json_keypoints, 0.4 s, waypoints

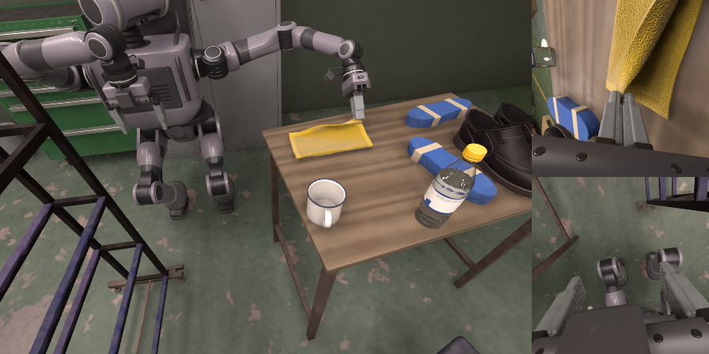R 399 60 872, 0 0 -100, 0 -100 0, 94. L 355 695 790, 69 1 -72, -72 1 -69, 4. Camera 1018 329 1238, -70 6 -71, 13 99 -5
{"right": {"points": [399.2, 60.1, 991.7, 399.1, 117.1, 871.7, 399.1, 3.1, 871.7]}, "left": {"points": [272.1, 693.6, 876.9, 346.1, 695.0, 781.7, 363.6, 694.8, 798.3]}}

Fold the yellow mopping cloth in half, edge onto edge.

{"right": {"points": [399.2, 60.2, 991.7, 399.2, 117.1, 871.7, 399.2, 3.1, 871.8]}, "left": {"points": [263.4, 697.2, 869.1, 340.1, 699.4, 776.0, 357.7, 700.0, 793.9]}}
